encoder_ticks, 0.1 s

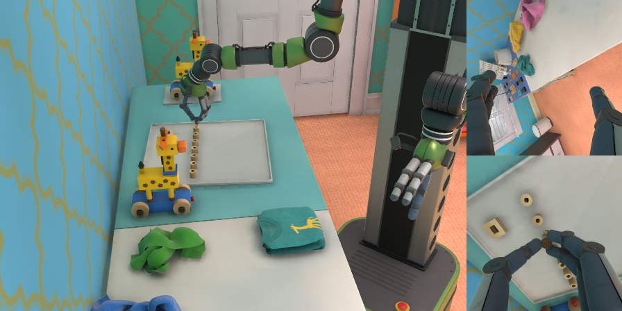R joints 59 2 84 -12 -47 -161, 300 -625 104, 0 -1 -100, -29 96 -1, 5, tips 0 -11 145, 12 12 146, -12 9 146. L joints 0 6 111 0 -109 0, 600 221 317, 75 0 -66, -66 0 -75, 126, tips 0 75 145, 12 -74 147, -12 -74 147. Torso joints 762. Base. Camera 1478 479 1029, -65 -52 -56, -61 79 -4
2723,2067,3006,1910,1516,216,5,0,-11,145,12,12,146,-12,9,146,2049,2116,3317,2048,809,2046,126,0,75,145,12,-74,147,-12,-74,147,762,0,0,2048

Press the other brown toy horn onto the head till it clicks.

2693,2061,3111,1904,1411,226,0,0,-4,142,12,4,143,-12,3,143,2049,2116,3316,2048,809,2046,126,0,75,145,12,-74,147,-12,-74,147,762,0,0,2048
